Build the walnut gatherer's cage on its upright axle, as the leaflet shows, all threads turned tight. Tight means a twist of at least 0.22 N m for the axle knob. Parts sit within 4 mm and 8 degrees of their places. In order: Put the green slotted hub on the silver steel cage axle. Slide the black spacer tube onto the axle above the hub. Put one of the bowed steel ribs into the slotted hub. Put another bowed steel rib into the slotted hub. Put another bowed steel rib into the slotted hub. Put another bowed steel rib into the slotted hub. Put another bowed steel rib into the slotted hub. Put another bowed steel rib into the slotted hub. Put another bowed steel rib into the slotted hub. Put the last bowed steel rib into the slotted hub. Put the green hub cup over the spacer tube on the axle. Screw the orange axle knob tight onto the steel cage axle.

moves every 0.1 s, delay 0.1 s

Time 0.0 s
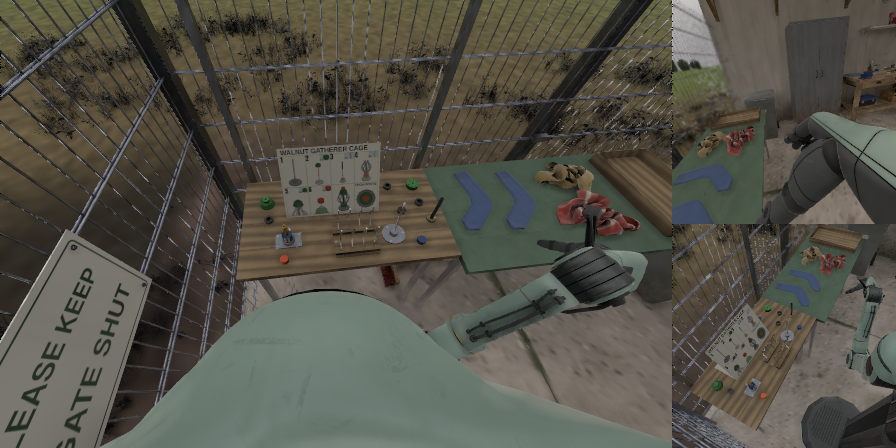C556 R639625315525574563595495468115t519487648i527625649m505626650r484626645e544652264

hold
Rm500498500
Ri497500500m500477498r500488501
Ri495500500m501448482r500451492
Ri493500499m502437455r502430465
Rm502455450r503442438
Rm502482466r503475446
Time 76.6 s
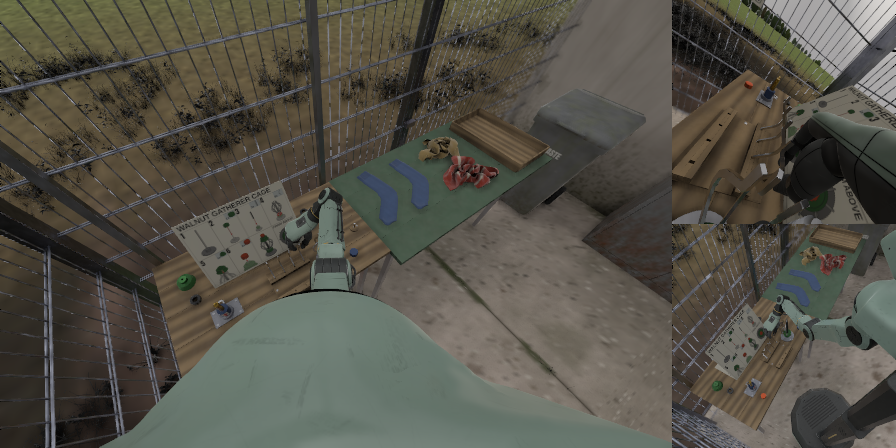C556 R461721370489599494407487465001t520542648i522572650m508552589r486548579e496644306

R500500500t500503500i500496500
Rt499503500
Rt499503500i500496500
Rt500504500i501496500
Rt501500500i500499500
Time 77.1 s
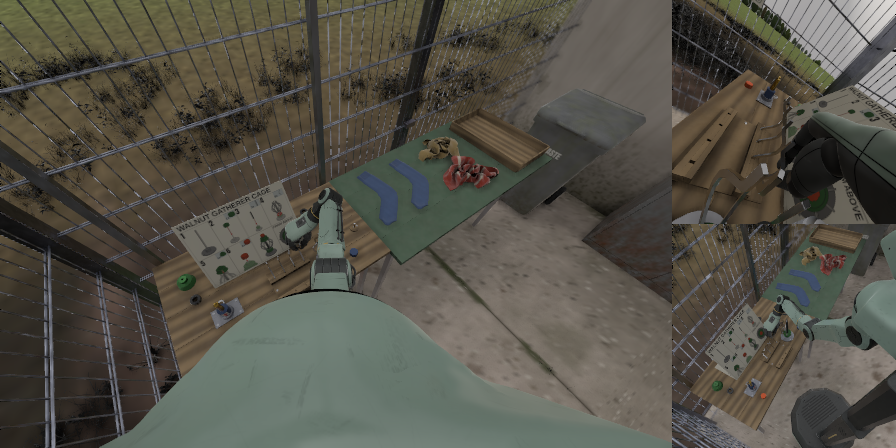C556 R461721370489599494407487465000t519546649i522567650m508552589r486548579e496644307

R500498500t501505498i501495498m500500499r500500499
R500490500t502511496i502489496m500500496r500500496
R500480500t501515495i502486495
R501471499t501513495i502487495m500500496r500500496
R503467498499502500500t501514495i502487495m500500496r500500497
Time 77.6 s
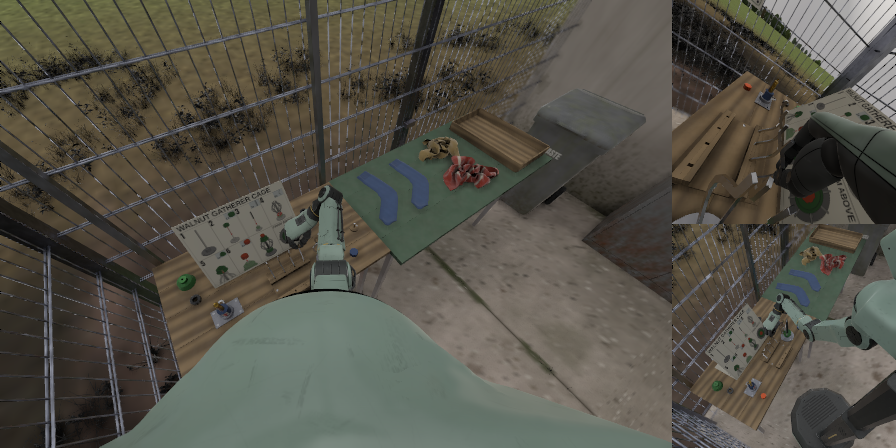C556 R461714370489599495407487465000t519548648i522565650m508552586r486548576e496646304

R508468495499507500500m500500496r500500497
R514470491500511500500m500500496r500501497
R518471487500513500500m500500496r500501497
R523470485499515500500
R526470484499518500500m500500497r500501497
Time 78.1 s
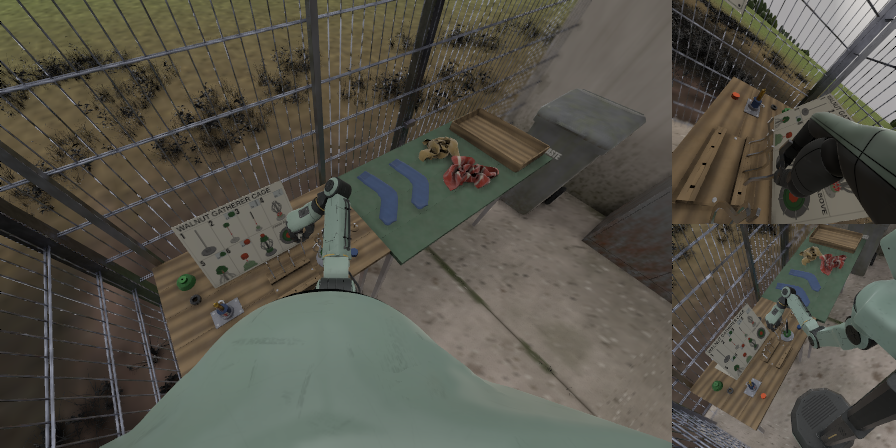C556 R468697366488599497402488482000t519548648i522565650m508552579r486549571e501654291

R532471487499521500500
R539473491499522500500m500501498r500501498
R544480499500522500500
R547489509500522500500t502513496m500501499r500502499
R542501519499523500500
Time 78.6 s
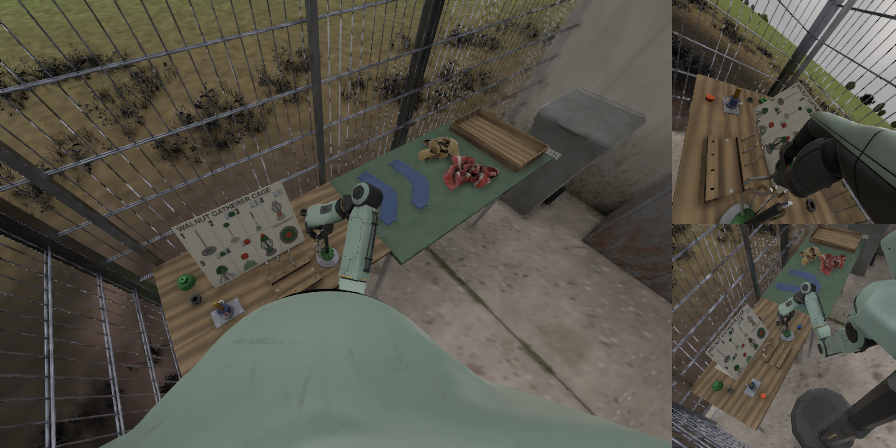C556 R488683362487599502403487522000t519548648i522565650m508553576r486551568e508658281

R533512528499525500500
R521523532500525499500
R510532532501525498500
R500537525501520499500
R492538516501512499500
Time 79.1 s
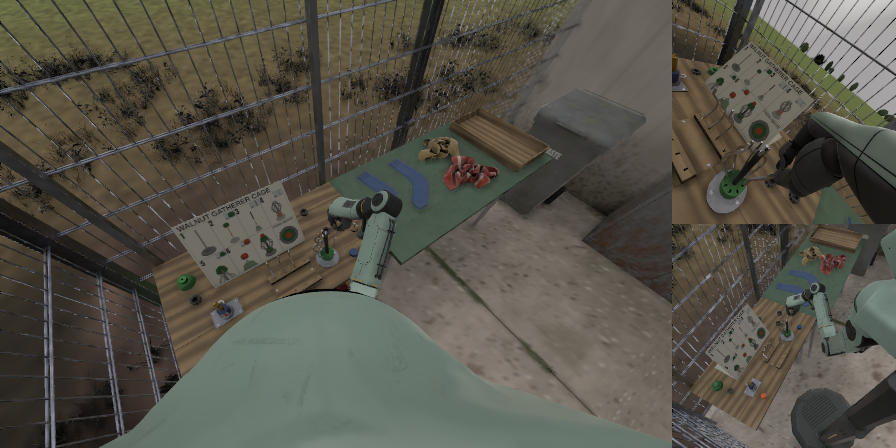C556 R501694377489599506423488562000t519548648i522565650m508554576r486552567e508659279

R490532508501506499500
R492523502501503499500
R495513500
hold
hold
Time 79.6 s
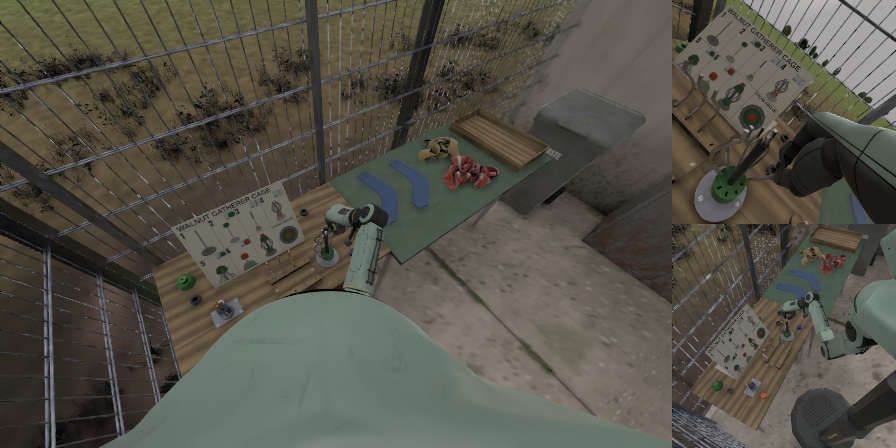C556 R498706381491599507428488569000t519548648i522565650m508554576r486552567e506660276

hold
hold
R498500500500498499500
R497500499499496498500
R497501500t503514495
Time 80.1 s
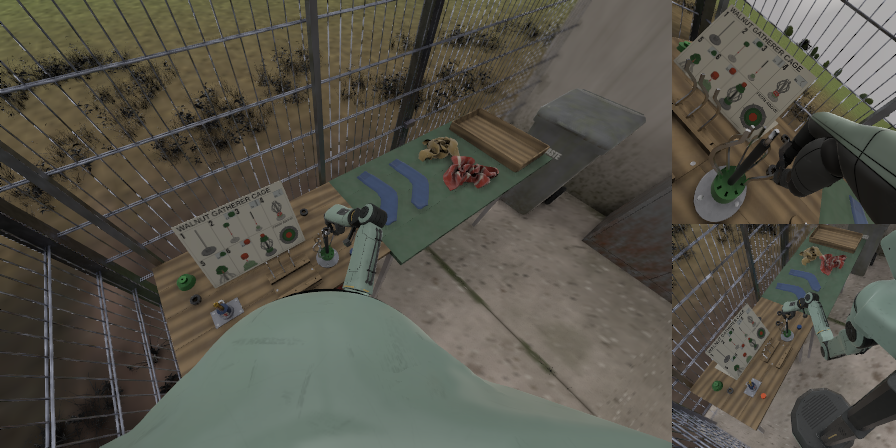C556 R497706381492599507426490567000t519548648i522565650m508554576r486552567e506659277

R498503501499498499500
R498504501
R498505501
R499506500
R500505499
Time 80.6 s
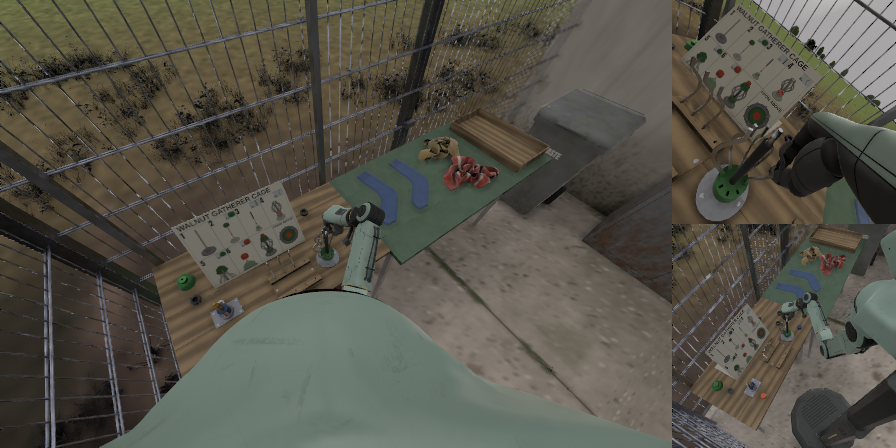C556 R496709381493600506425491565000t520548648i522565650m508554576r486552567e506659278

R500504499
R500503500
hold
hold
hold
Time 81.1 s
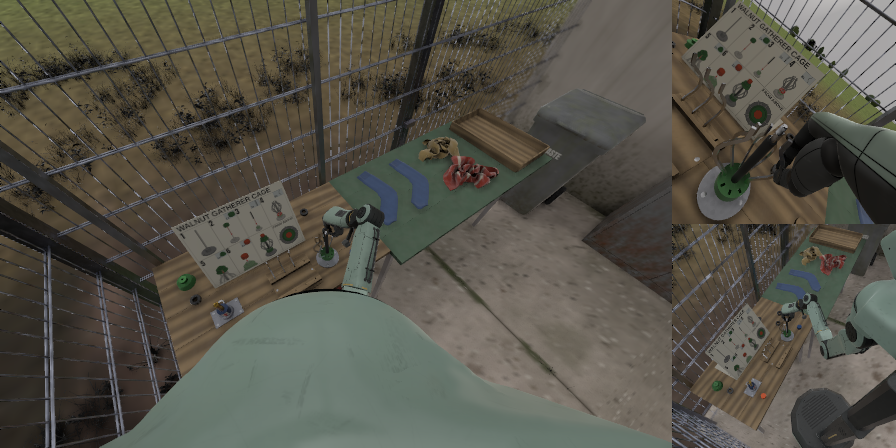C556 R496710381493600506425491565000t520548648i522565650m508554576r486552567e506659278

hold
R500501500
R500503500
R500504500
R500503500
R498502501500496500500
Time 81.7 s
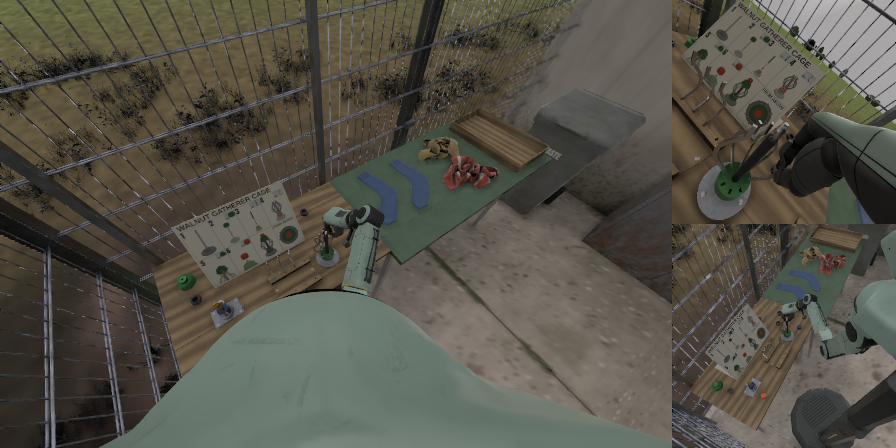C556 R496711381493600506425491565000t520548648i522565650m508554576r486552567e506659278

R496500502500491500500
R495499502500486501500
R494500503500483501500
R493500503500483500500
R492499502500482500500
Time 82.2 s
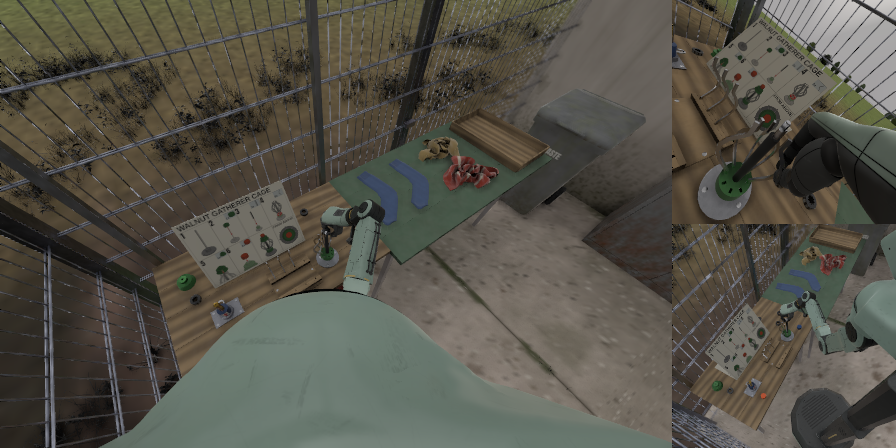C556 R493712382491600504412490547000t520548648i522565650m508554576r486552567e508655287

R492499501500482500500
R493500501500482500500
R493500500499482500500
R492500500499483500500
R492500500500483500500
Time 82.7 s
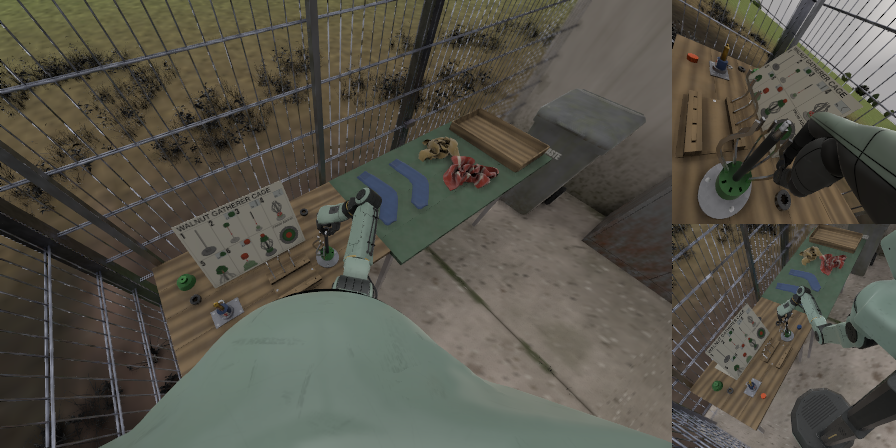C556 R489712382491600501401491514000t520548648i522565650m508554576r486552567e509648300

R493499499500482500500
R493499498500484500500
R494500498500487500500
R497500499500492500500
hold
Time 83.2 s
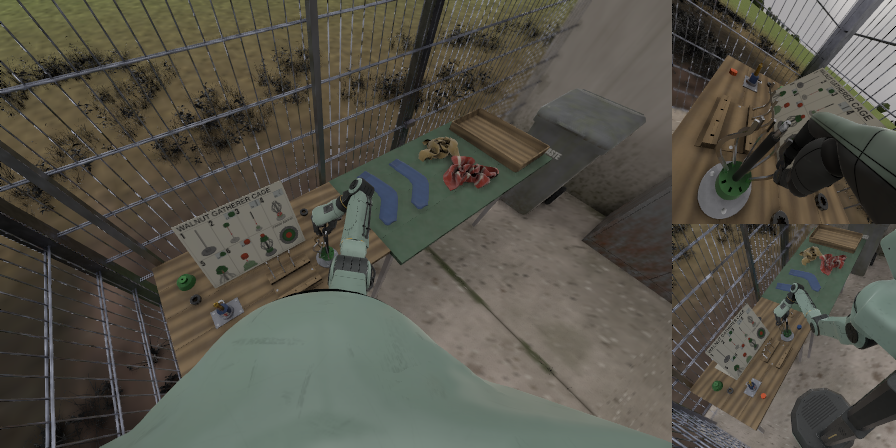C556 R486712381491600499402491485000t520548648i522565650m508554576r486552567e508642309

R500499500499500500500
hold
R500500500
hold
hold
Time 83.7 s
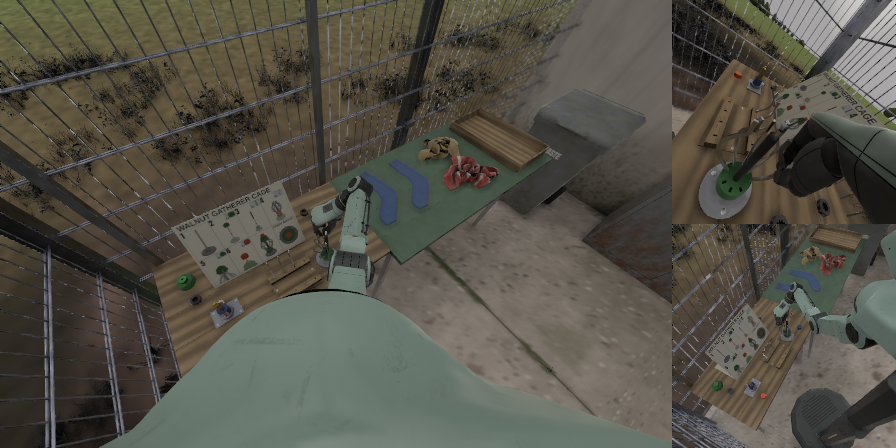C556 R486712381491600498402491484000t520548648i522565650m508554576r486552567e508642309

hold
R500501500t502509497i502491497
Rt500502499i500498499
Rt500499500i500501500
hold
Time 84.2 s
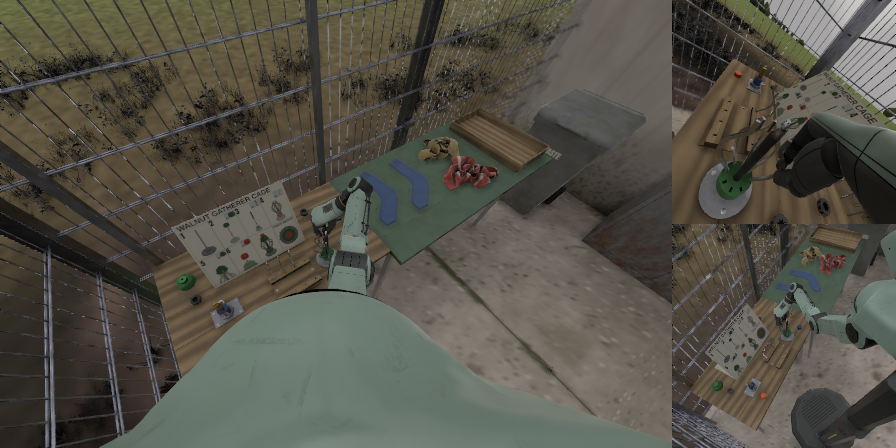C556 R486712382491600498402491484000t519547648i522567650m508554576r486552567e508641309

Rt500499500i500501500
hold
R499499501t500496500i499503500
R498497503t500495500i499505500m500498504r500498504
R495492509m500497505r500497508
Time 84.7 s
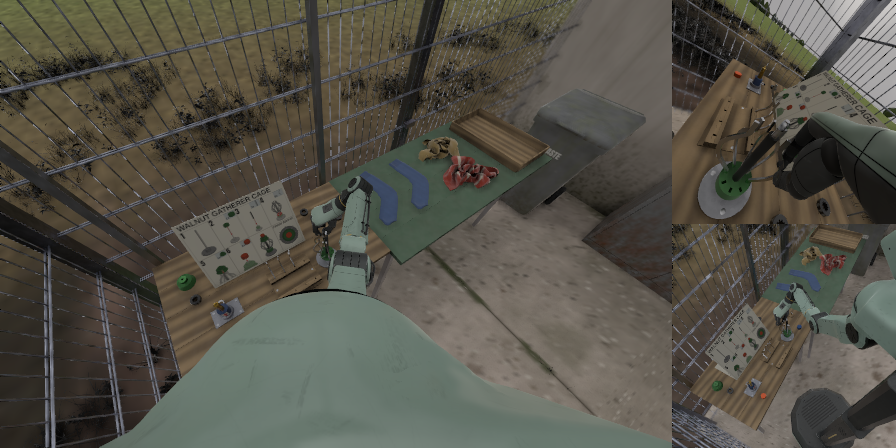C556 R485711382491600498402490484000t519543648i521570650m508553577r486551568e507641310

R489488512t500497500m500501506r500497508
R477489507m500500504r500499507
R464493497500499500500r500500505
R457499487500496501500m499500503r500500503
R455504478500494501500m499500503
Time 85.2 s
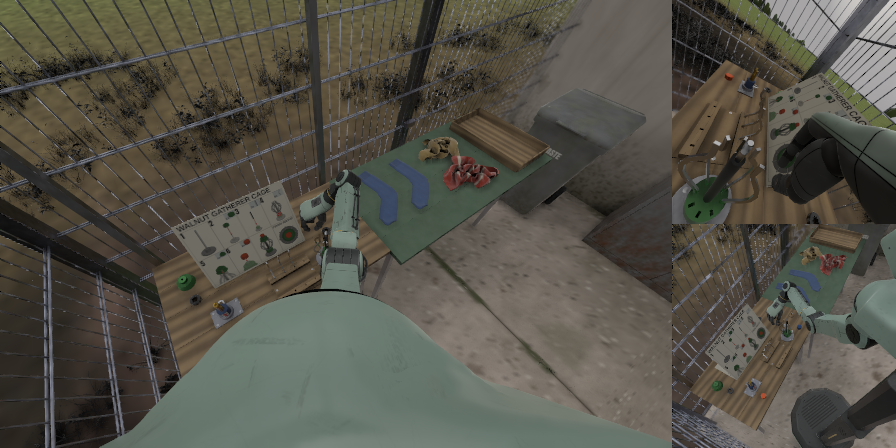C556 R470707383491600497402490481003t519540648i521573650m508552584r486549579e501641310

R457510472499492502500
R461514469499491502500m500500503
R470519470499491502500
R479522473499493502500m500500503
R490520481499496501500
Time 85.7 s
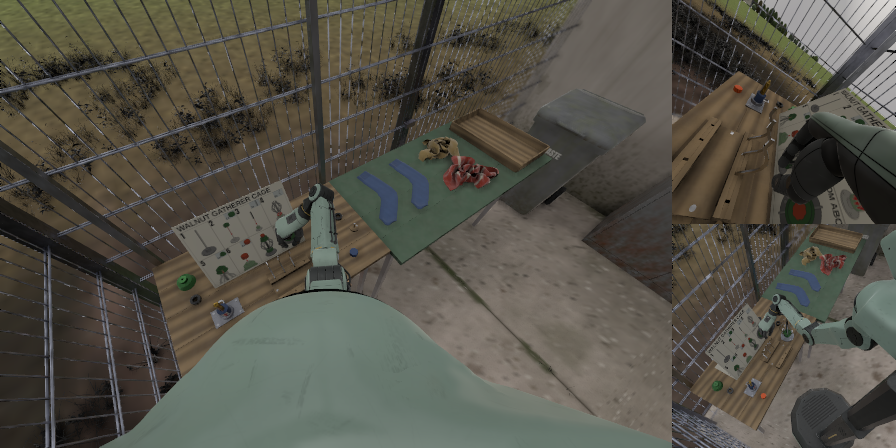C556 R451716367489599495406488467003t519540648i521573650m508552588r486549579e493648301

R500517489
R503509496
R502503499
hold
hold
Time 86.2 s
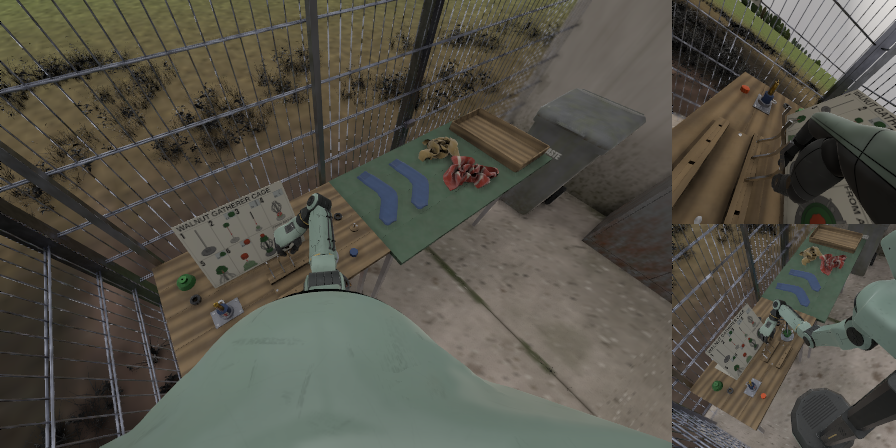C556 R451720364489599494407487466003t519540648i521573650m508552589r486549579e492649299

hold
R500500500t500502500i500497500
R500501500500500501500t500504500i500496500
Ri500495500
Rt500504500i500495500
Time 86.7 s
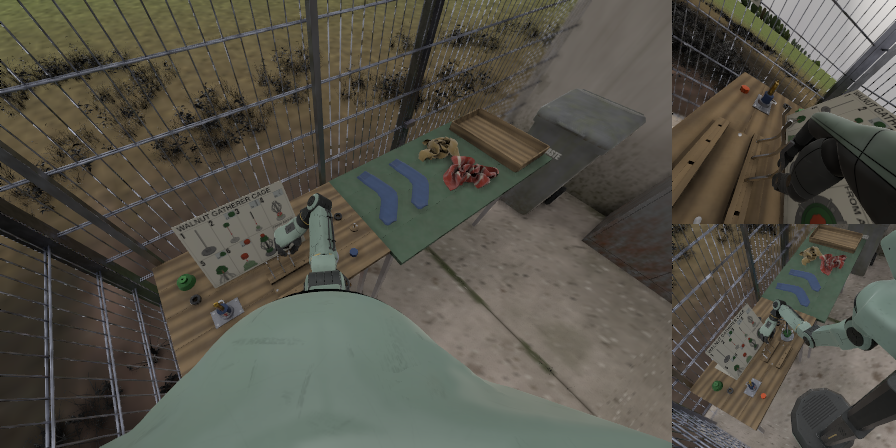C556 R451721364488599494407486466000t519543648i522569650m508552589r486549579e493649300

Rt500503500i500495500
Rt500503500i501495500
Rt500499500i500497500
Rt501505498i501494497m500500499
Rt501511496i502489495m500500496r500500497
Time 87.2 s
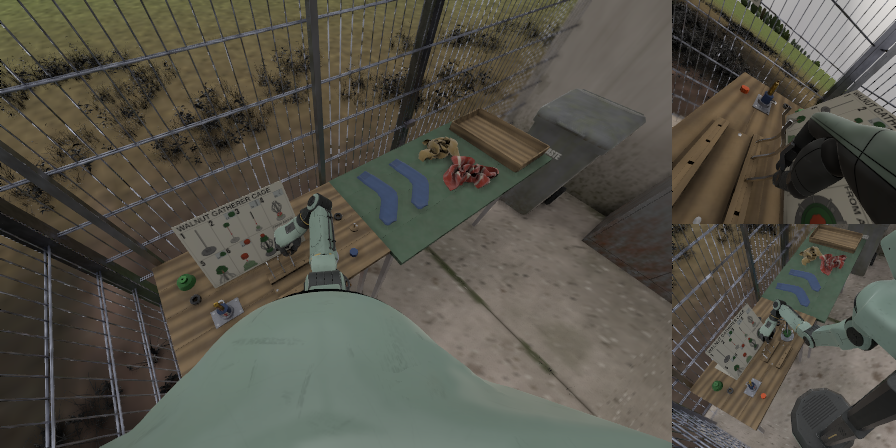C556 R451721364488599494407487466000t519544649i522564651m508552589r486549579e493649300

R500498500t502516495i503487494
R500489500m500500496r500500496
R501478500i502487495m500500496r500500497
R502471502500502500500t502513496m500500496r500500497
R504467506500505500500m500500496r500501497
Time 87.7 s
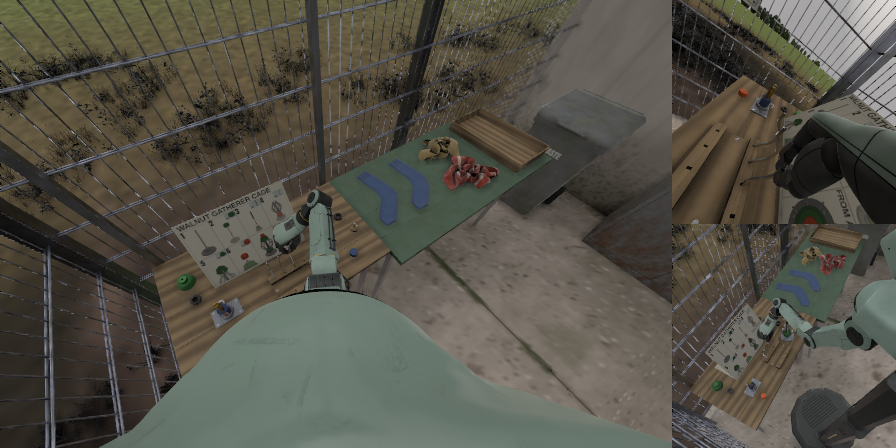C556 R452712364488599494407487467000t519547648i523564650m508552582r486549574e493650298

R511467517500514499500
R519469529500524499500m500500496r500501497
R526472535500528500500
R531476535500527500500m500501497r500501497
R536480534500523500500
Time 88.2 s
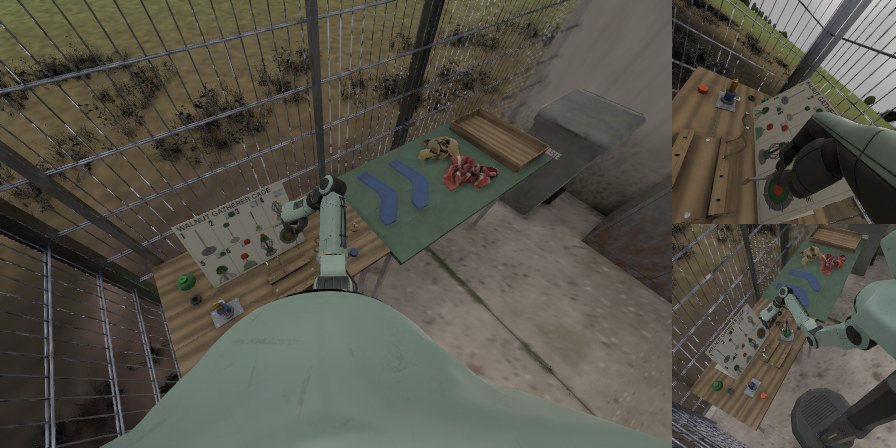C556 R463696380488599499401488507000t519547648i523564650m508553577r486550570e499650297

R539484533501519500500
R542487532501516499500m500501499r500501498
R544490528500515499500
R542495518501515499500
R538502505501515499500
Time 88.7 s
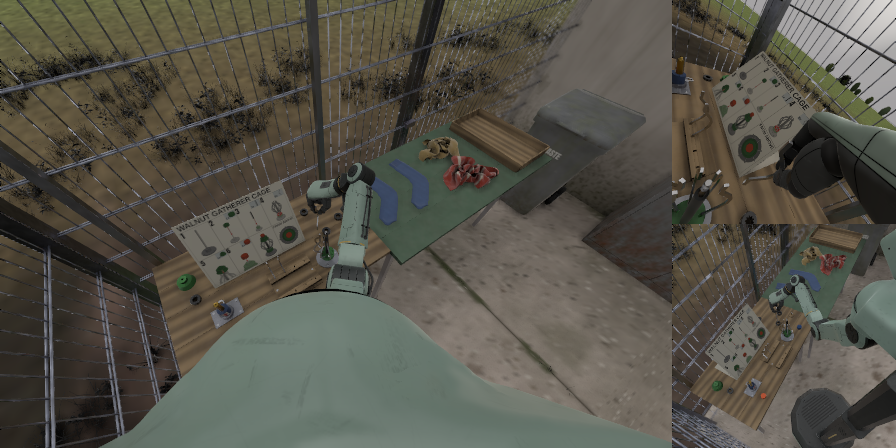C556 R486690395488599503409488539000t519547648i523564650m508554576r486552567e508647302

R531511489501516499500
R523520474500515499500
R514527467500513500500
R508529469501511500500
R502526479500507499500
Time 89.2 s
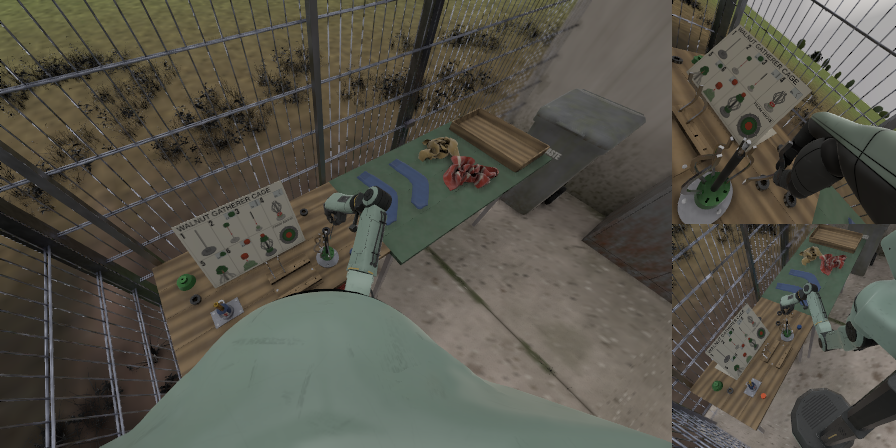C556 R498701383490599507422488562000t519547648i523564650m508554576r486552567e508657282

R497520490500504499500
R497511498
hold
R500499500
hold
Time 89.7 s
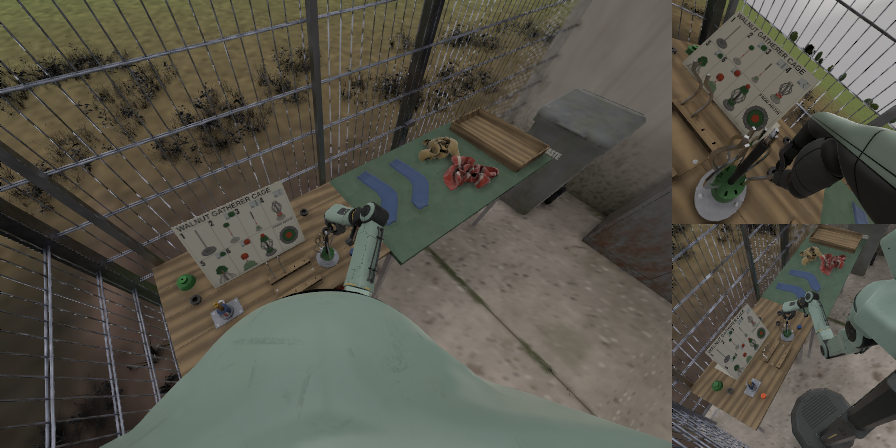C556 R497706381491599508424488564000t519547648i523564650m508554576r486552567e507659278

hold
hold
R499503500t503513495
R499505501
R499505501500501500500
